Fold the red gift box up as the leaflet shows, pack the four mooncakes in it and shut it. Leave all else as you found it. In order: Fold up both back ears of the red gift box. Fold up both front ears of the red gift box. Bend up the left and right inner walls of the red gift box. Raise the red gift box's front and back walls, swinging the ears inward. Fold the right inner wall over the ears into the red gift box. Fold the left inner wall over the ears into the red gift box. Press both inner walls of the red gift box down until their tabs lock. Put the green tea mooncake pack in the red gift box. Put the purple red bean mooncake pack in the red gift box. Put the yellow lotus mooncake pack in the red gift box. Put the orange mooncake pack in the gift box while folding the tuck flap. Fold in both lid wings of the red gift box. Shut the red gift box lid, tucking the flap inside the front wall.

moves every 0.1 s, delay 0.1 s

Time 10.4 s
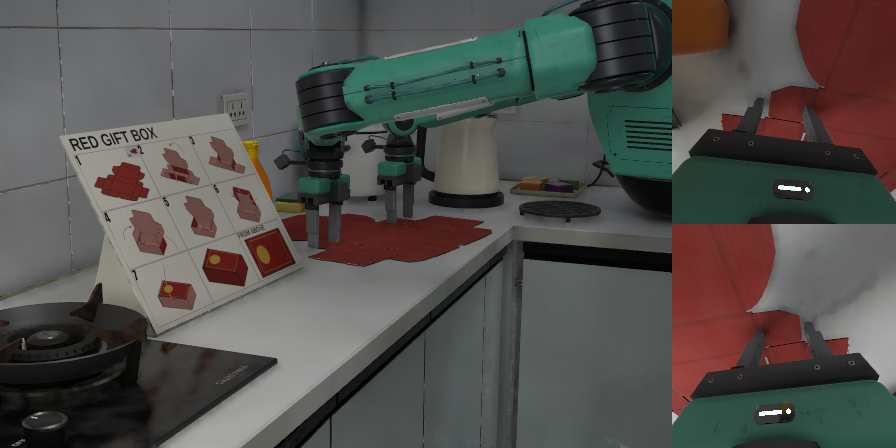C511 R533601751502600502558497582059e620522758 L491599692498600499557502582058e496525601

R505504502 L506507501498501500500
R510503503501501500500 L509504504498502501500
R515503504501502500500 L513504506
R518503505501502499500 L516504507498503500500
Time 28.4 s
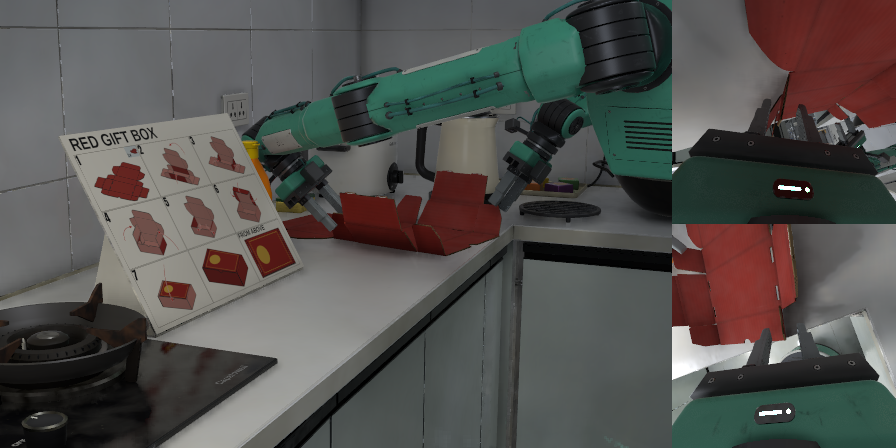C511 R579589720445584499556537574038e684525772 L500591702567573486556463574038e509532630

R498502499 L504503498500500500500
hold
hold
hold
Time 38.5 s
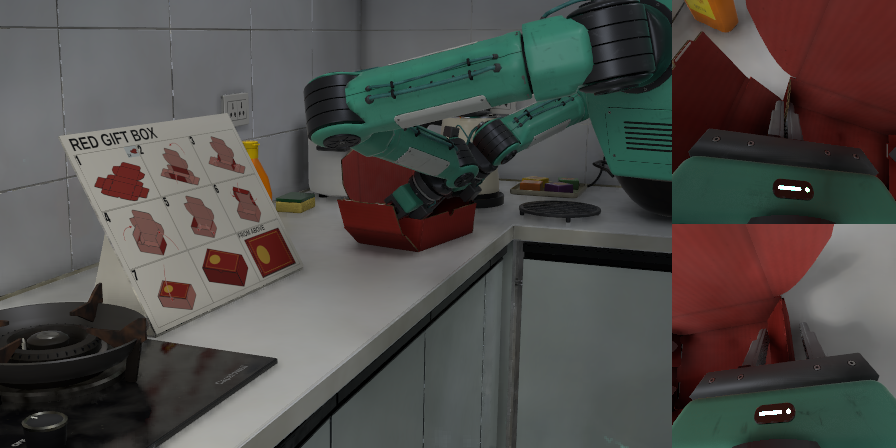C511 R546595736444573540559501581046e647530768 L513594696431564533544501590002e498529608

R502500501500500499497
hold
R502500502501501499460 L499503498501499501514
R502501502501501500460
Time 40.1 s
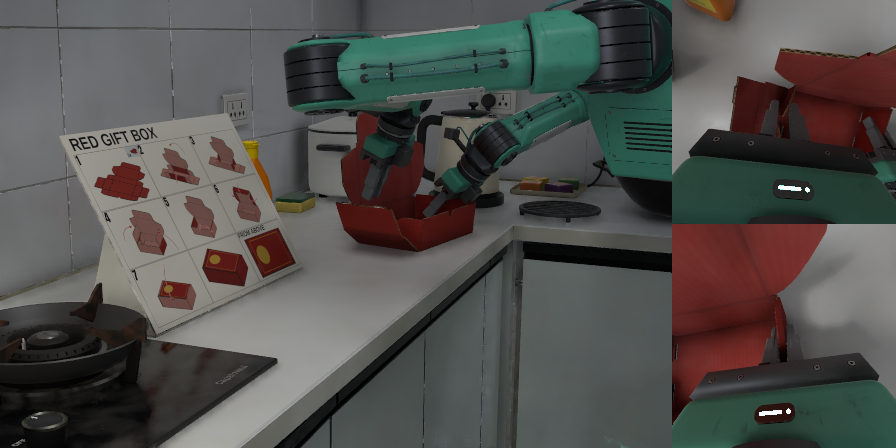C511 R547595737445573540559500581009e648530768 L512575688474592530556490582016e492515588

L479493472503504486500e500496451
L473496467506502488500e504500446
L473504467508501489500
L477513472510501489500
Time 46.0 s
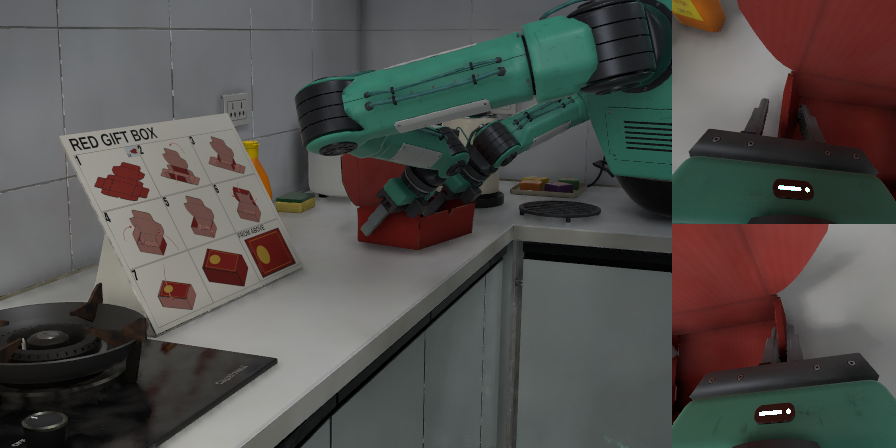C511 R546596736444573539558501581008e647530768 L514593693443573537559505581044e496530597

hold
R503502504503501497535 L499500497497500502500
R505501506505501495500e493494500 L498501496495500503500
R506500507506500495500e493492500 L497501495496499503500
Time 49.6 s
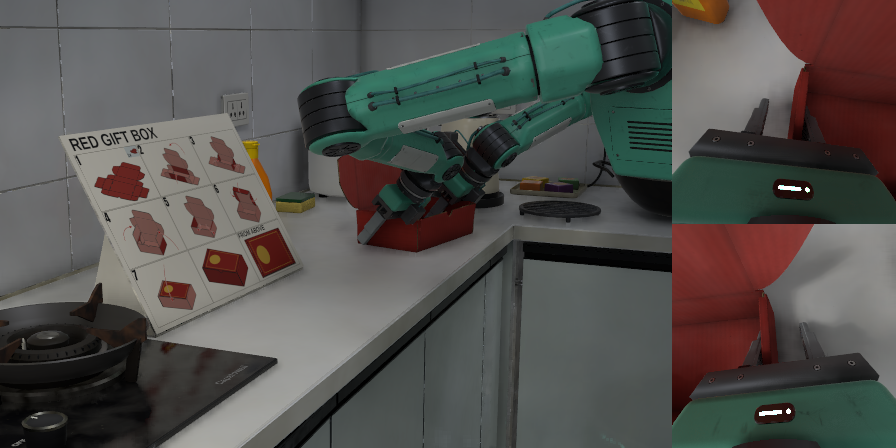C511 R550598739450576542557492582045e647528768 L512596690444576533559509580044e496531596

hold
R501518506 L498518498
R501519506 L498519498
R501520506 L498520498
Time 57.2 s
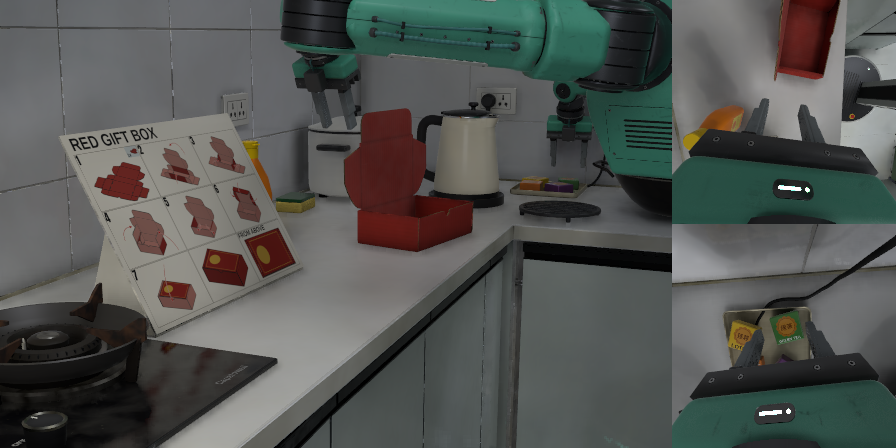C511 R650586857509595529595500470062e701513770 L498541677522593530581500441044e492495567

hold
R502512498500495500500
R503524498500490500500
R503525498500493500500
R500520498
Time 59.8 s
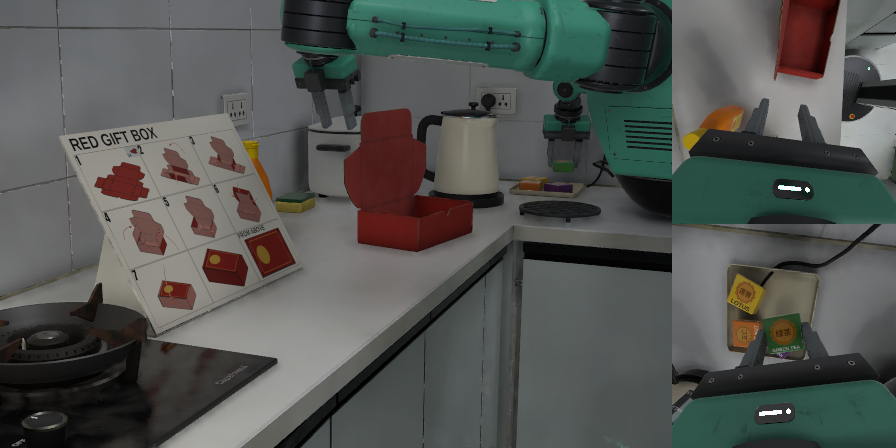C511 R641584840503595531600500490051e710511767 L499541677522593530581500441044e492495567

R469492445499490500500
R469492444499490500500
R470492444500490500500
R469493444500490500500
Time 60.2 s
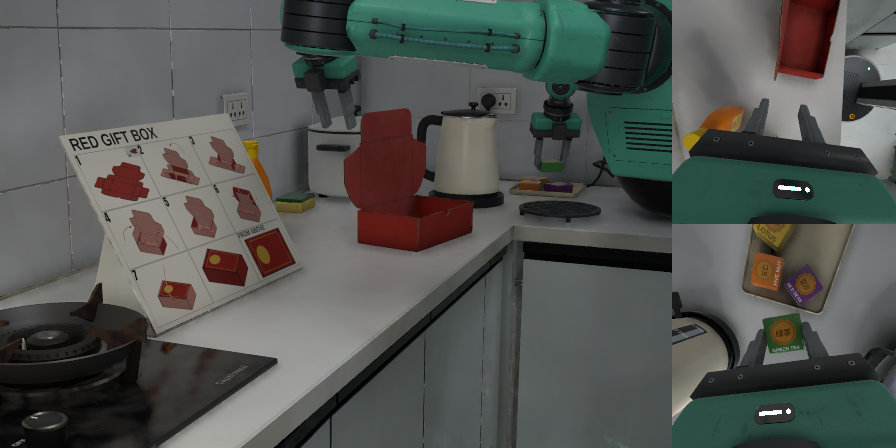C511 R627580816498595531600500506051e713510765 L498541677522593530581500441044e492495567

R468494446499490500500e486500506
R466495447499489500500e480499508
R464496448500488500500
R461496449500487500500
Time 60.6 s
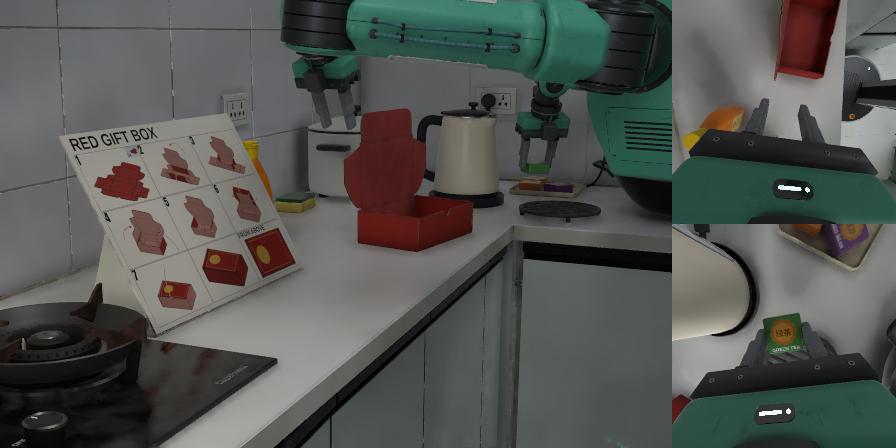C511 R613578793493595530598500522051e708510767 L498541677522593530581500441044e492495567

R461497450500487500500
R461498451500487500500e461504510
R460499450500486500500e455503509
R459498450499486500500e452505507
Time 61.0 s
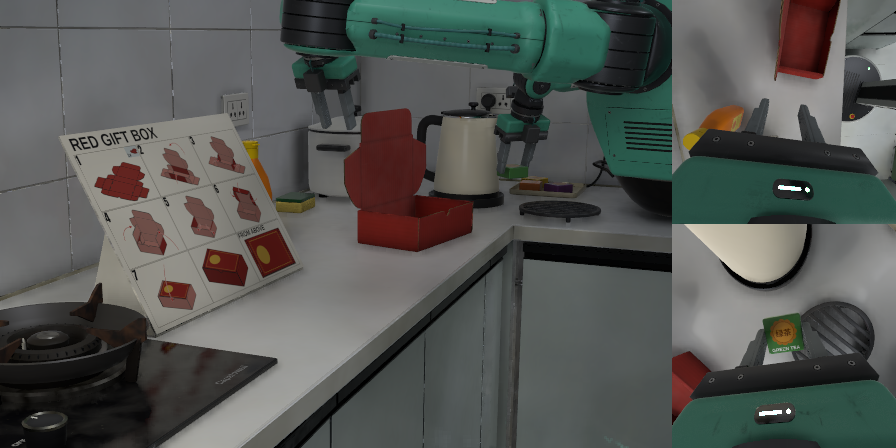C511 R595578772488595529591499541051e694512772 L498541677522593530581500441044e492495567

R459498450499486500500e450505505
R460499451500487501500e448505502
R460498452500487501500e449504500
R458499453500487500500e444506496
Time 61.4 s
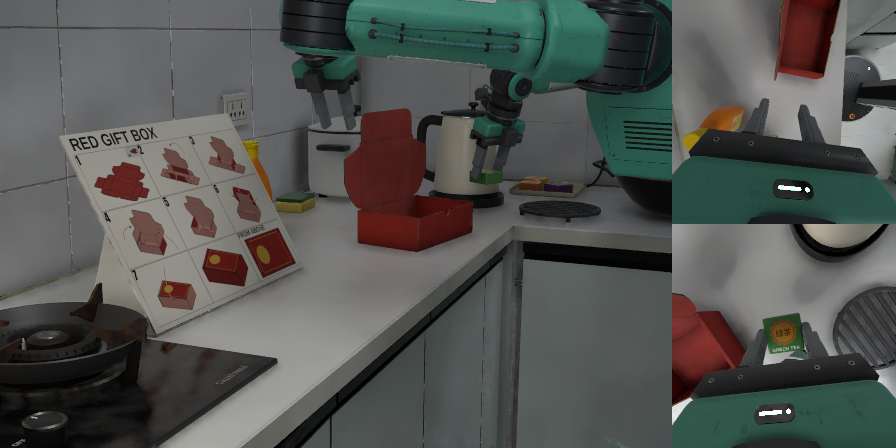C511 R576577750482595525581500559051e673514774 L498541677522593530581500441044e492495567

R456500457500487500500e445506493
R453501461500488500500e443504489
R450501464500489501500e444505485
R448502467500490501500e446504482
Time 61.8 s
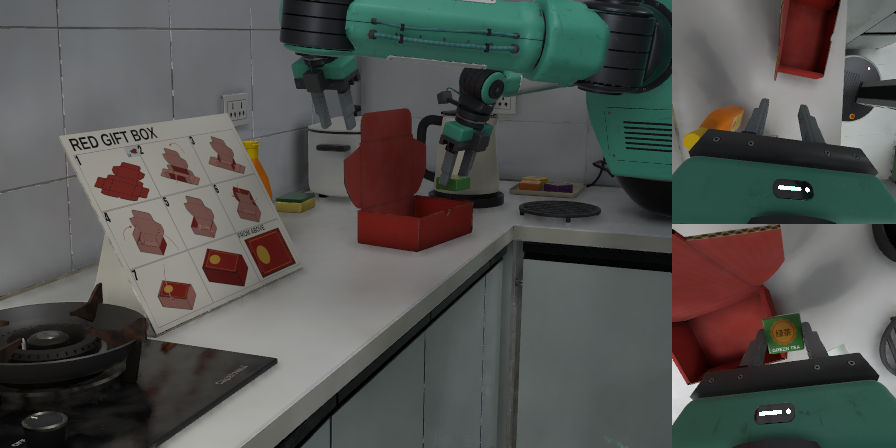C511 R555578732478595521568499573051e648515771 L498542677522593530581500441044e492495567

R452503471500490501500
R470501482
hold
hold
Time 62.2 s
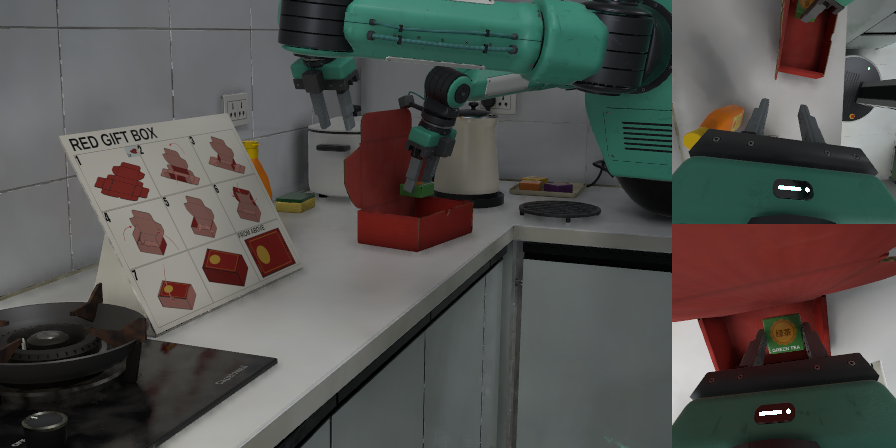C511 R538579722476595519560500580051e628517763 L498542677523593531581500441044e492495567

R503499502
hold
hold
R501499501
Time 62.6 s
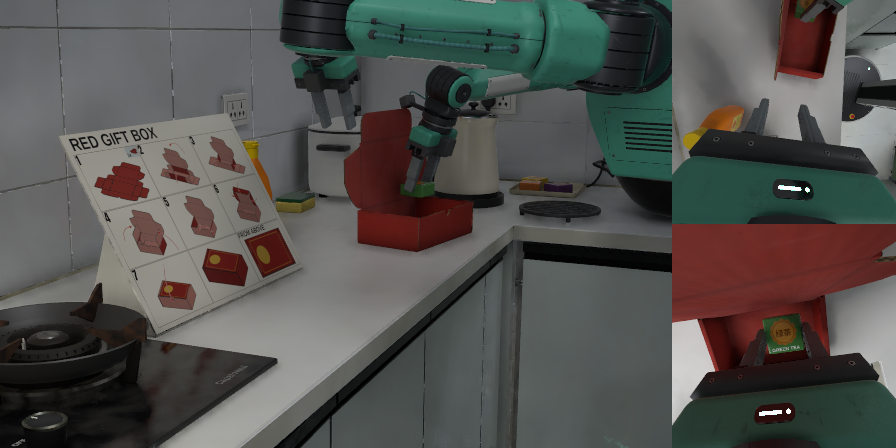C511 R538579722475595518560500580051e628517764 L498541677522593531581500441044e492495567

hold
R501499501
hold
hold
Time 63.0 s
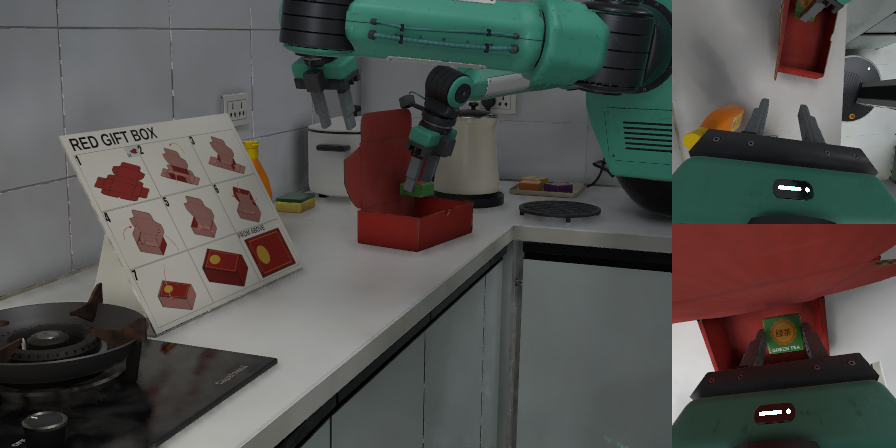C511 R538579723475595518560500580051e628517764 L498541677522593531581500441044e492495567

hold
R501516502500499500500
R501531503
R500536503
R500533501e499517496
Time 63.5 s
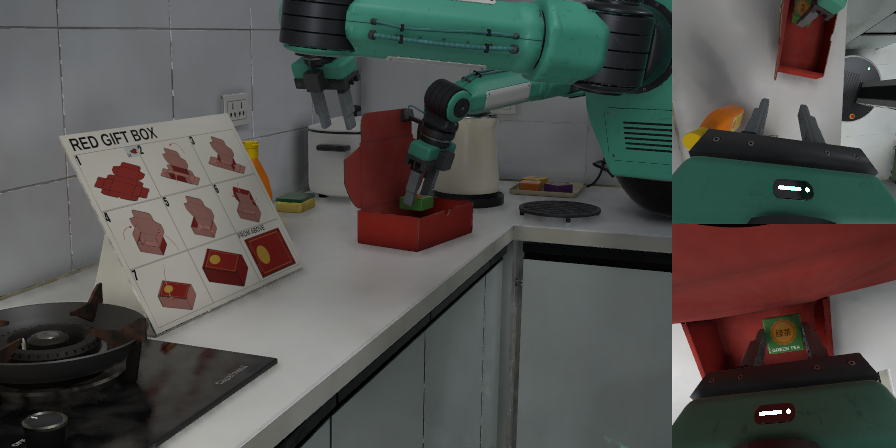C511 R538588723475595518559500581051e629521763 L498541677522593531581500441044e492495567

R501523500e499511497
R501513500e499506498
R501505500
R501501500
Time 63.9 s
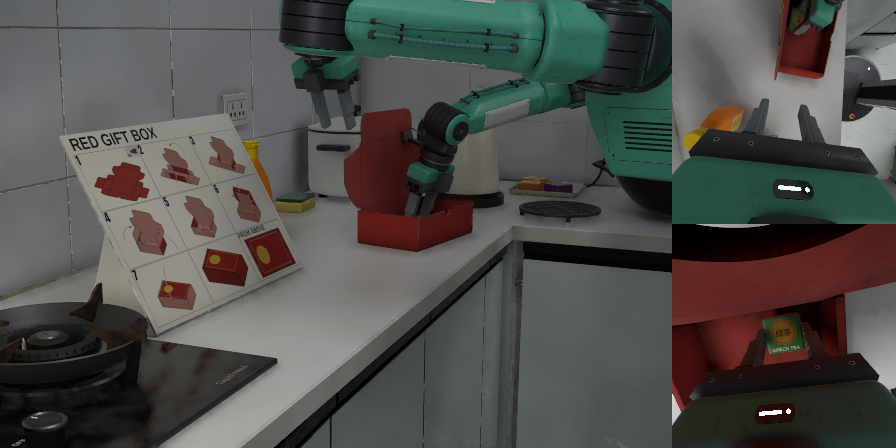C511 R538598724475595518559500581051e628526762 L498541677522593531581500441044e492495567

hold
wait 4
R502498500
hold
hold
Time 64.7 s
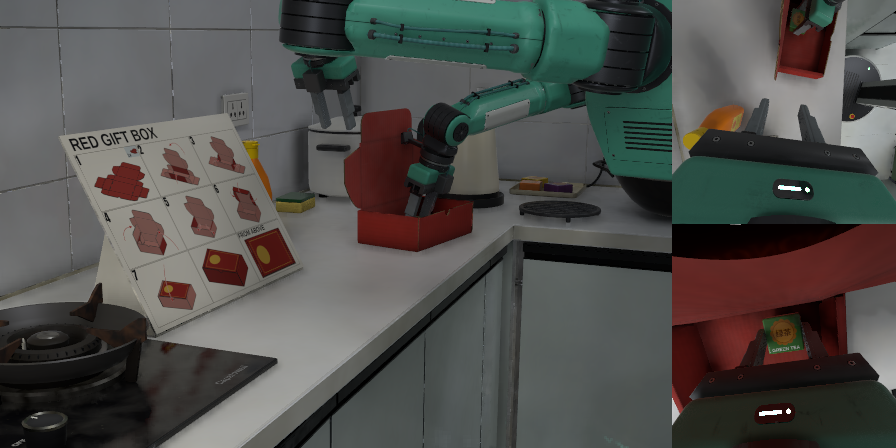C511 R538598724475595518559500581051e629526762 L498541677522593531581500441044e492495567

hold
R501499499500500500511
hold
R501499500
hold
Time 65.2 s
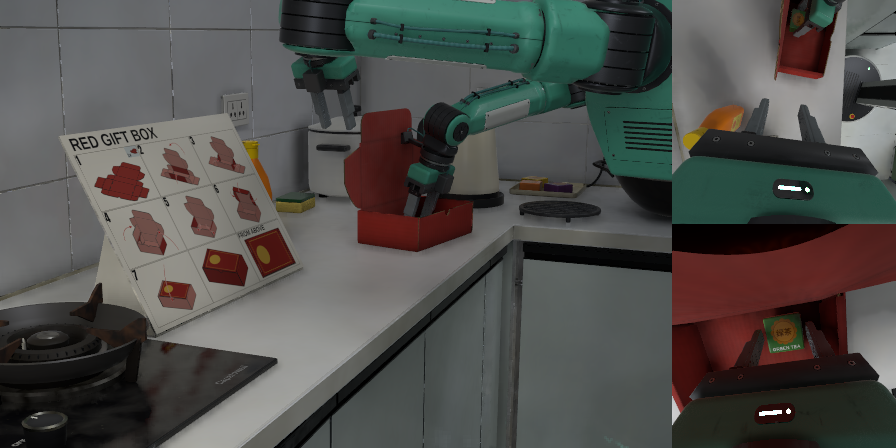C511 R538598724475595518559500581062e628526762 L498541677522593531581500441044e492495567

R502487500
R503465499
R510455502500502500500
R521462508500504500500e516479511
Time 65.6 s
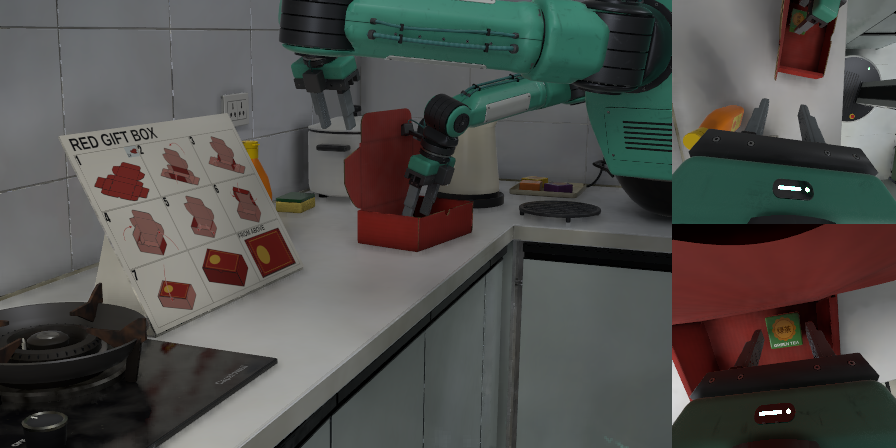C511 R538591724475595518559500581062e629523763 L498541677522593531581500441044e492495567

R534474517500507500500e529482515
R547485527500510500500
R553493533500512500500
R553496536499513499500
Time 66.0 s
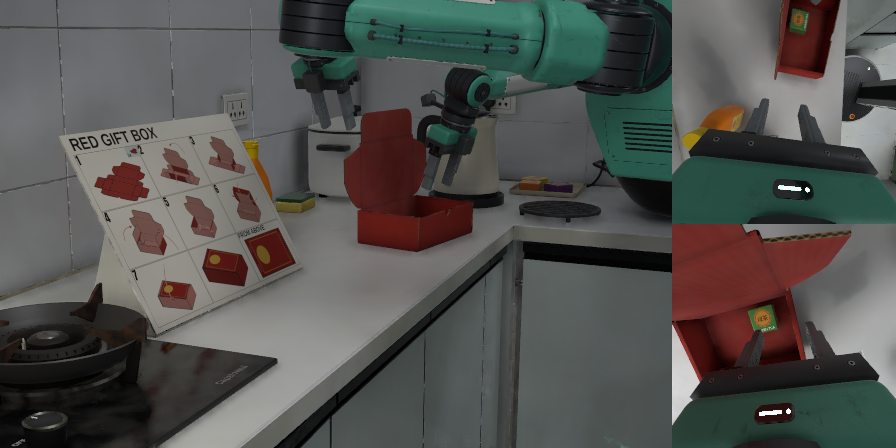C511 R552578731477595521567500574062e642516769 L498541677522593531581500441044e492495567

R551497538499514499500e553495509
R548498542500516500500e554494506
R545499544500516500500e551496502
R545501546500516499500e548497499
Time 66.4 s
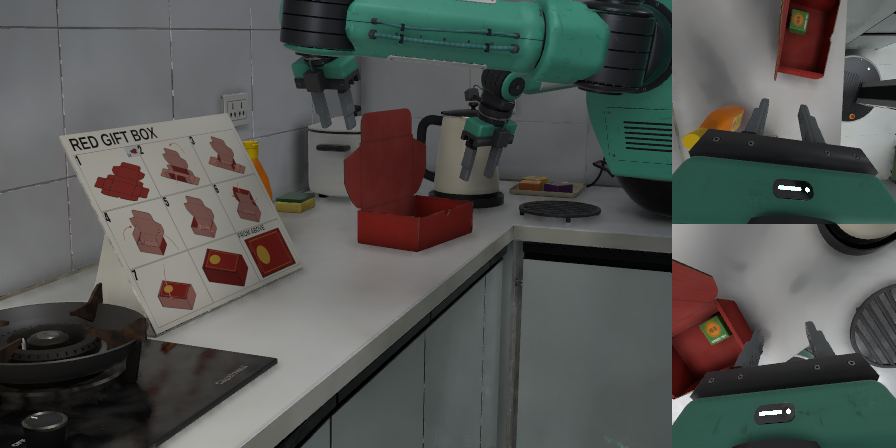C511 R575577748482595525582501558062e668514774 L498541677522593531581500441044e492495567

R545500547500517500500e547496496
R544500547501517500500e544496494
R544500546501517500500e542494493
R544501545500517500500
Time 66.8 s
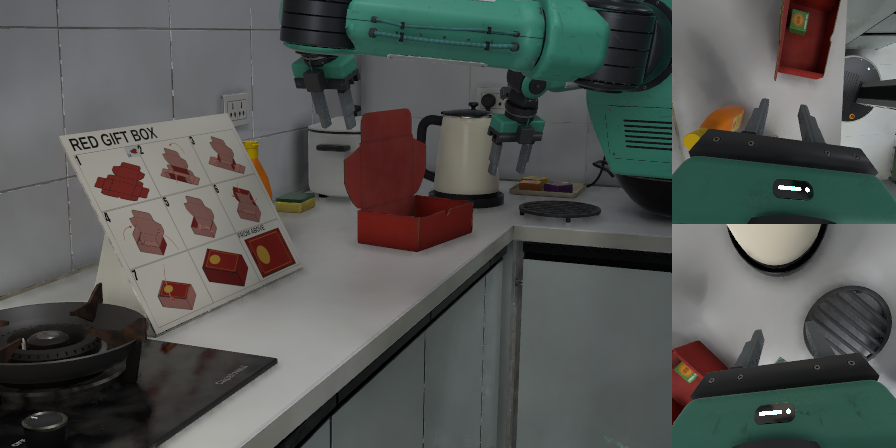C511 R594577768489595529594500535062e690512772 L498541677522593531581500441044e492494567

R542499546500518500500
R541501546500520499500
R538503547500523499500
R533504548500527500500e508498497
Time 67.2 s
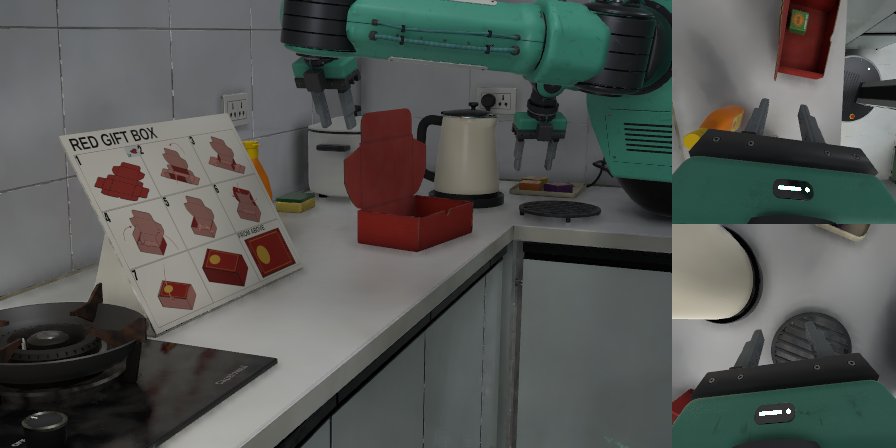C511 R613578789498595530600500508062e706511768 L498541677522593531581500441044e492495567

R529506548500531500500e500499500
R526507547500533500500e492501503
R524508547501534500500
R524508547501535500500
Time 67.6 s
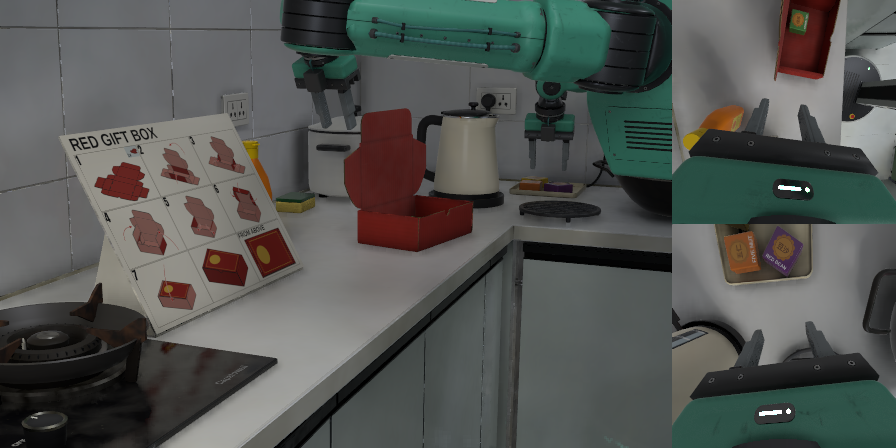C511 R627581810511596527593500462062e708510767 L498541677522593530581500441044e492495567

R524508547500535500500
R523507547500535500500
R518505534500527499500
R508502515501513500500
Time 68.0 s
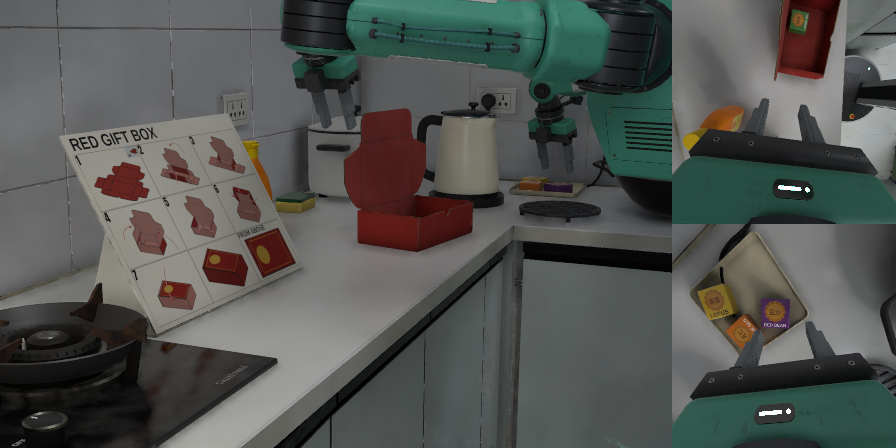C511 R638585832524595518560499420062e699513770 L498541677522593530581500441044e492495567

hold
hold
hold
hold
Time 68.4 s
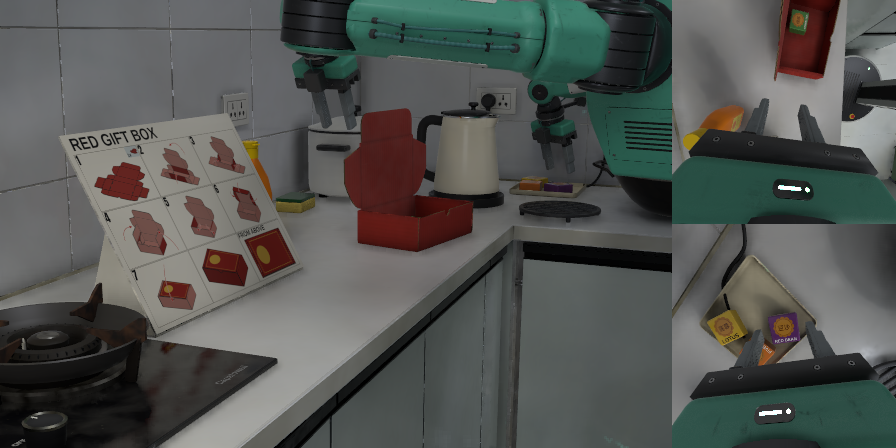C511 R640586836526595515550500413062e697514771 L499541677522593530581500441044e492495567

hold
R498499498
hold
hold
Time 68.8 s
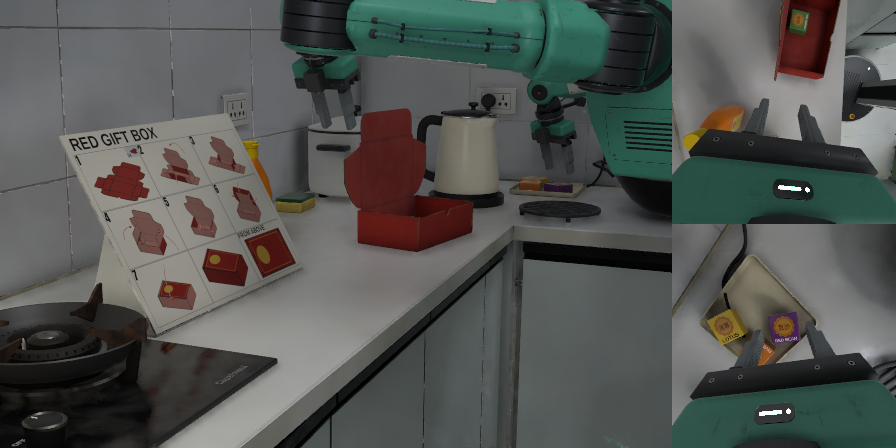C511 R640586836526595515550500414062e697514771 L498541677522593530581500441044e492495567

hold
R501512500500501500500e492502502
R501525501500502500500
R500526501
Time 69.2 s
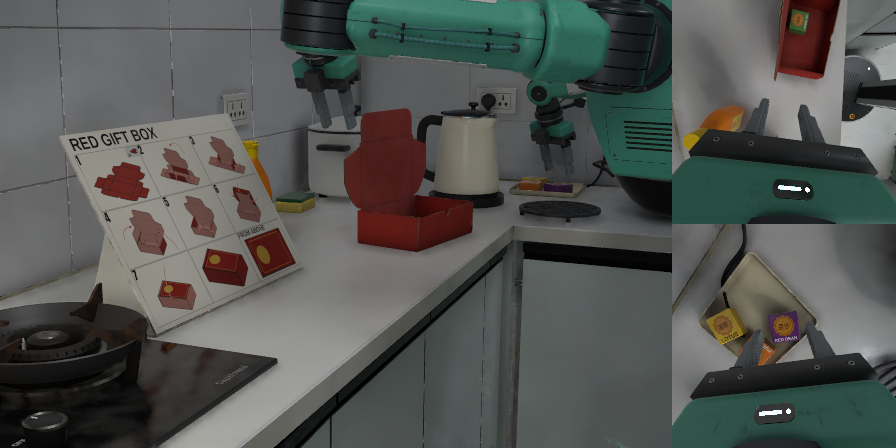C511 R640588836526595515550500413062e696514771 L498541677522593530581500441044e492495567

R500520500
R500510499
hold
hold
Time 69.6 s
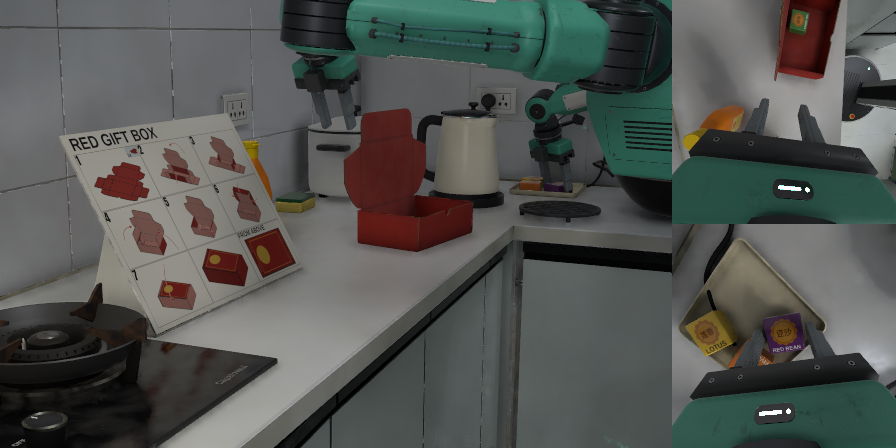C511 R640598837527595515549500413062e693518771 L498541677522593530581500441044e492495567

hold
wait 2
R501498499
hold
R501498498
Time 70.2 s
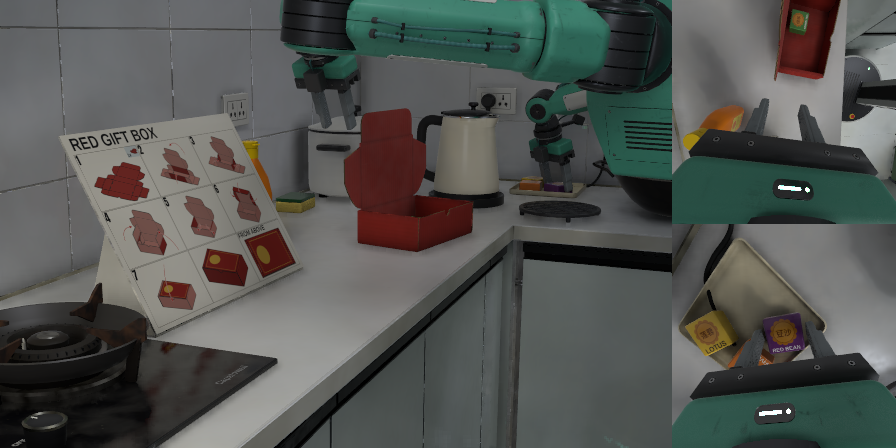C511 R640598837527595515549500413062e693518771 L498541677522593530581500441044e492495567

hold
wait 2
R500498499500500500496
hold
R500499499500500500496
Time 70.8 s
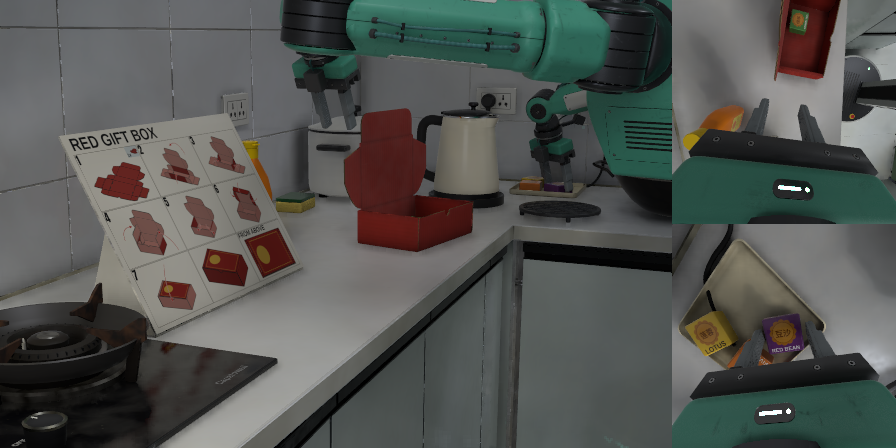C511 R640597836527595515549500413061e694517771 L498541677522593530581500441044e492495567

R500499499500500500496
hold
R501498499500500500496
hold
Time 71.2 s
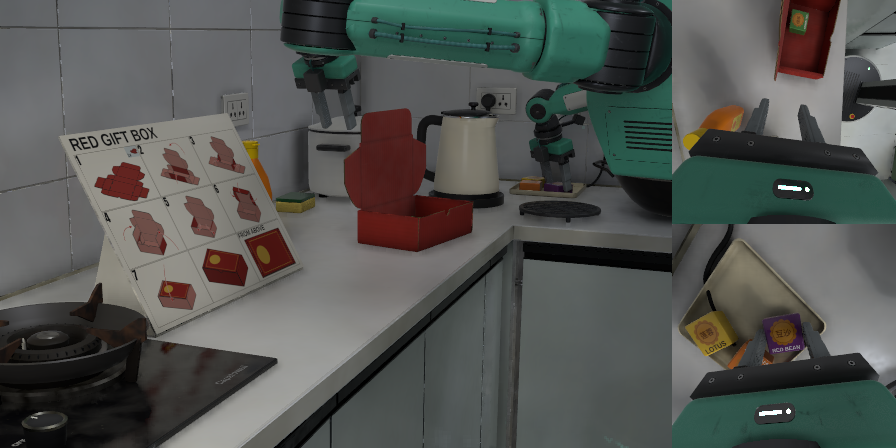C511 R640598837527595515549500413054e694518771 L498541677522593530581500441044e492495567

R500498499500500500496
hold
hold
R500489498
